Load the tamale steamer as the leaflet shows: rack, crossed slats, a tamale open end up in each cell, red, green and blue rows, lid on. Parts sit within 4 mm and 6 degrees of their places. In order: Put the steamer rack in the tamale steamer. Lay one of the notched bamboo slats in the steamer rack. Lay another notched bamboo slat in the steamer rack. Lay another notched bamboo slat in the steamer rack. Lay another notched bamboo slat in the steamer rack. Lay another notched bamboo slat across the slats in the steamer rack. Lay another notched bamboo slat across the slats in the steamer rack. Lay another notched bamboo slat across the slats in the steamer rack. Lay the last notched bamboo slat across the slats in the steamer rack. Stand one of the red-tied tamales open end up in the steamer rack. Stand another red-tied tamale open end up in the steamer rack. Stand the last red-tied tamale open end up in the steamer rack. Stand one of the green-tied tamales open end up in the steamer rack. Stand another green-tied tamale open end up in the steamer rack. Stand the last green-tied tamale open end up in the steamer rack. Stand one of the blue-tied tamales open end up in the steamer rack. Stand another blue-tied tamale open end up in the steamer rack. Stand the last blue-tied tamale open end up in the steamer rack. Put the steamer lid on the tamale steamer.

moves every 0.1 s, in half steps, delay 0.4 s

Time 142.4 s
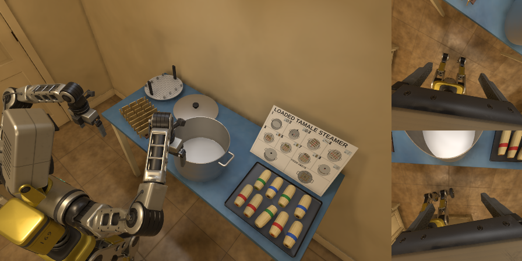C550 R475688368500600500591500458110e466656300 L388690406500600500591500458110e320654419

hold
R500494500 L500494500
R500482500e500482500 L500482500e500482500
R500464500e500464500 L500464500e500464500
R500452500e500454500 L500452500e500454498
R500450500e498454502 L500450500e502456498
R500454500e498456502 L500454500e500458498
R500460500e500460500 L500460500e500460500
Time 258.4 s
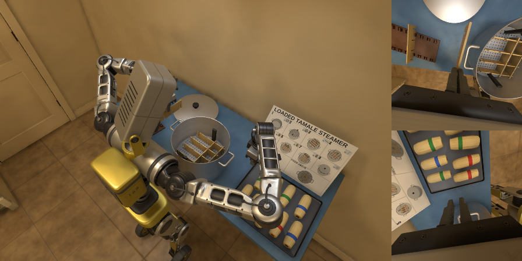C550 R563715380500600500434500425014e554667309 L467710454499600500571501430003e400656481

L586508437500496500500
L579536442500496498500
L560570455
L537592472e555534489
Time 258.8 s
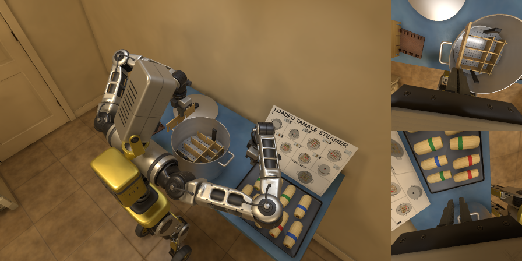C550 R563715380500600500434500425014e554667309 L486705440499600500574501433003e423648474

L518596487e535536498
L507584497e522534504
L500556502
L498528502
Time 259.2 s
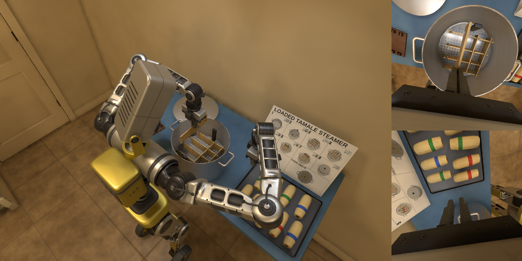C550 R563715380500600500434500425014e554667309 L498715430499600500575501434003e437650470

hold
L500502500
hold
hold
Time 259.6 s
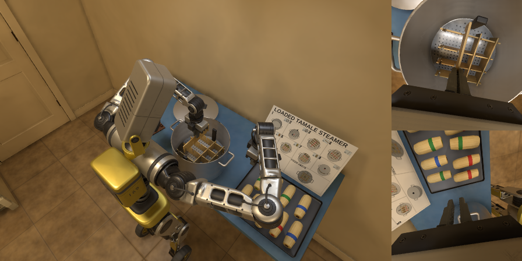C550 R563715380500600500434500425014e554667309 L500731429500600500575500434003e443658470

L500522500
L500542500
L500542500
L500532502
L500526500
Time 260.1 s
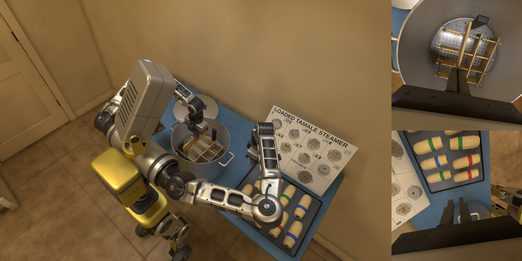C550 R563715380500600500434500425014e554667309 L500731429500600500575500434003e443658470

L498524500
L500524500
L500528500
L500532500e509512497
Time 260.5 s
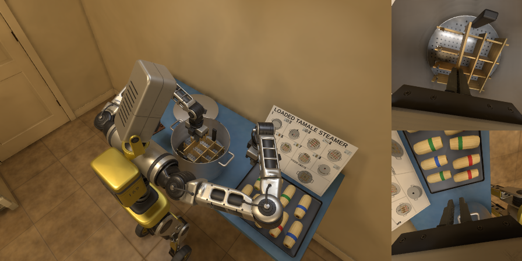C550 R563715380500600500434500425014e554667309 L500740429500600500575500434003e445663470

L500536500e509512497
L500536500
L500534500
L500528500
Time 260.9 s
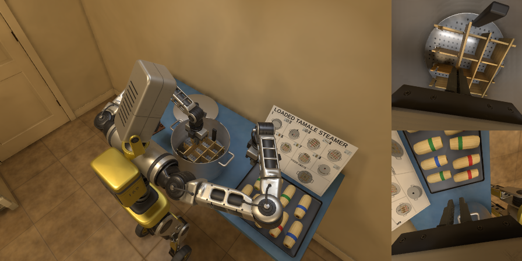C550 R563715380500600500434500425014e554667309 L500746429500600500575500434003e446665470

L500520500
L500510500
hold
L500502500
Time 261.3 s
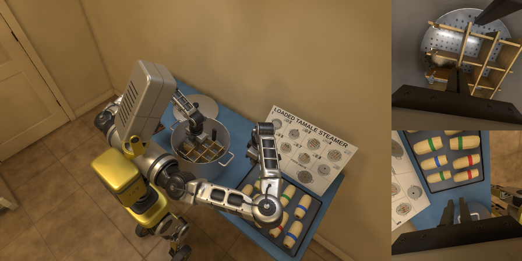C550 R563715380500600500434500425014e554667309 L500754429500600500575500434003e448669470

hold
L500502500500500500511
hold
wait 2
L500496500
